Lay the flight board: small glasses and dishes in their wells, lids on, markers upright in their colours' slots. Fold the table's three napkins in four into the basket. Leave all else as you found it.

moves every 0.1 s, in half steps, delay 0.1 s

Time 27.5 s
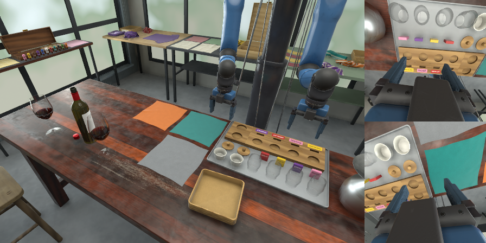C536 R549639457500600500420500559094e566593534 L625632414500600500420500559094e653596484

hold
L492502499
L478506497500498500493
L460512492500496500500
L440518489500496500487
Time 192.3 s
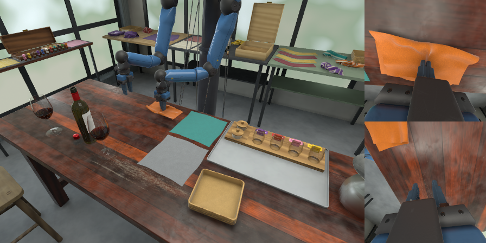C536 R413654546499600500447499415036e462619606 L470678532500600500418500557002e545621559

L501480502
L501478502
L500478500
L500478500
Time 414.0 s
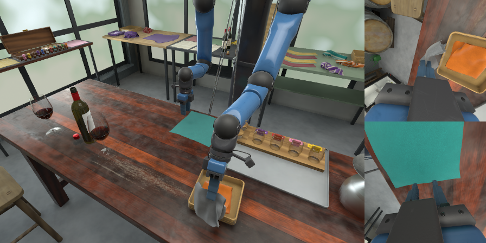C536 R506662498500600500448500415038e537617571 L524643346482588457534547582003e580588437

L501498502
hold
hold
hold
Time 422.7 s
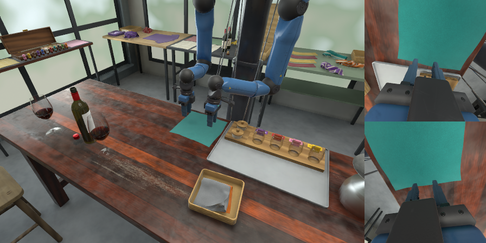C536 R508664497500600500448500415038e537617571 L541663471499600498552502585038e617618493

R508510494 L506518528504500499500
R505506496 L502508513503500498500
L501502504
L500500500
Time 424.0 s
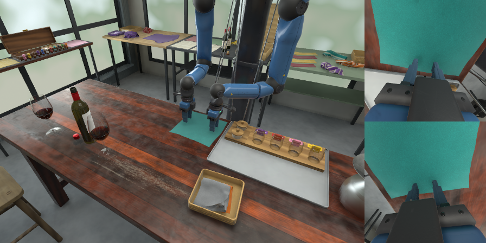C536 R508675497500600500449500414038e537617572 L545675475500600500552500586038e622618495

R500516500 L503516500
R500514500 L502514499
R500512500 L502514499
R500508500 L500508500
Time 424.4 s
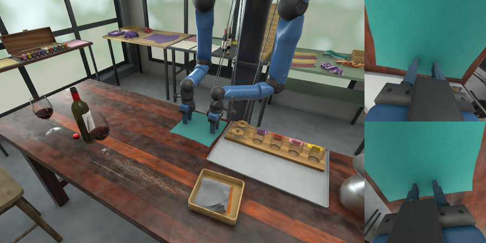C536 R508678497500600500449500414038e537617572 L546678475500600500552500586038e623618495

hold
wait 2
R500500500 L500500500
R500502500 L500502500
hold
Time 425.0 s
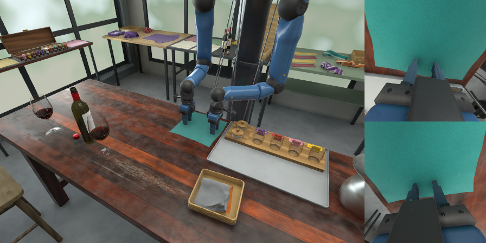C536 R508679497500600500449500414038e537617572 L546679475500600500552500586038e623618495

R500502500 L500502500
L500502500500498500500
R500504500 L500504500
R500504500500500500493 L500504500500500500493
hold
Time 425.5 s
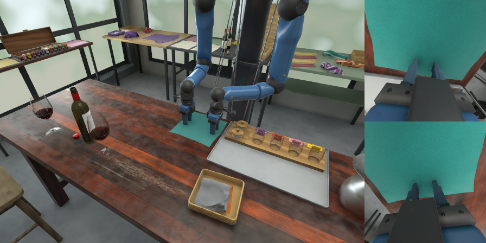C536 R508679497500600500449500414038e537617572 L546679475500600500551500586038e623618495

L500504500500500500493
R500504500500500500504
hold
R500504500500500500504
hold
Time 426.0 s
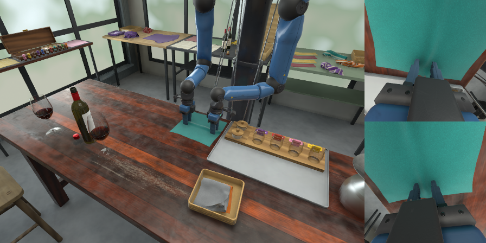C536 R508679497500600500449500414031e537617572 L546679475500600500551500586031e623618495

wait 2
R500502500500500500510
R500504500500500500493 L500502500500500500492
hold
L500504500
R500504500499500498504
hold
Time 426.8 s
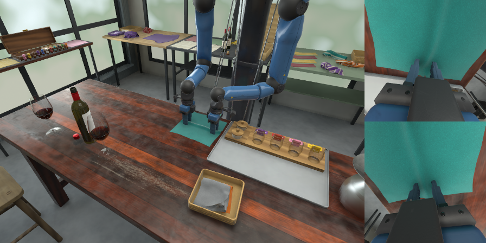C536 R508679497500600500449500414026e537617572 L546679475500600500551500586031e623618495

hold
R500504500500500500493 L503504500500500500493
hold
hold
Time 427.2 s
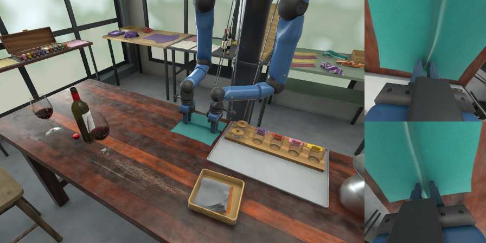C536 R508679497500600500449500414024e537617572 L546679475500600500551500586017e623618495

hold
R498504501500500500504
hold
R500504500500500500493 L500504500502500499493
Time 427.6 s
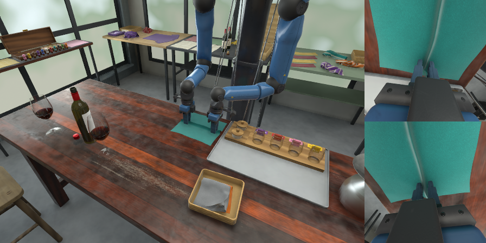C536 R508679497500600500449500414017e537617572 L546679475500600500551501586017e623618495

hold
R500504500500500500493
L502504499500500500504
hold
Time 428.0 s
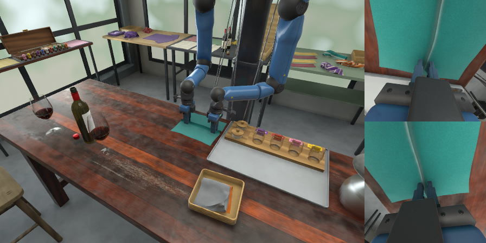C536 R508679497500600500449500414010e537617572 L546679475500600500551500586010e623618495

hold
R500504500500500500495 L501504502500500500495
R500504500500500500495 L501504502500500500495
L502504499500502500495
